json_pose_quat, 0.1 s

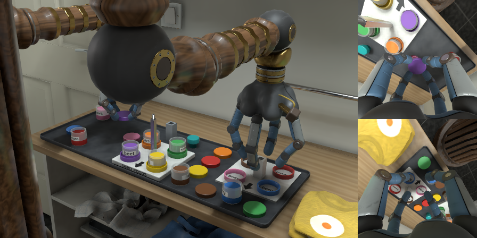R 480 -281 122, 0 0 -100, 0 100 0, 62, tips 0 -41 179, 41 0 179, 0 41 179, -41 0 179. L 553 164 109, 1 0 -100, -98 20 -1, 45, tips 0 31 178, 32 0 179, 0 -34 178, -32 1 178. Base. Camera -342 -539 571, 79 46 -39, 50 -86 1
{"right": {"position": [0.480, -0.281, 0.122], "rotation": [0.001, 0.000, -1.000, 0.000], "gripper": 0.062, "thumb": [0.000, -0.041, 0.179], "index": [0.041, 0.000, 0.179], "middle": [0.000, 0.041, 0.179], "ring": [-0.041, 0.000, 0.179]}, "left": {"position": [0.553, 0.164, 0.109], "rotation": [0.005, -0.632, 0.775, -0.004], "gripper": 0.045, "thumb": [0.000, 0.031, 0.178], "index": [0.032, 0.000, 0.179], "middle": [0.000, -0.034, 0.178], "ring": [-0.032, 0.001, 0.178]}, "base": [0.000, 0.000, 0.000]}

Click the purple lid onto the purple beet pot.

{"right": {"position": [0.481, -0.281, 0.122]}, "left": {"position": [0.516, 0.137, 0.129], "rotation": [0.001, -0.648, 0.761, 0.000], "gripper": 0.030, "thumb": [0.000, 0.025, 0.176], "index": [0.019, 0.000, 0.173], "middle": [0.000, -0.022, 0.174], "ring": [-0.020, 0.001, 0.173]}}
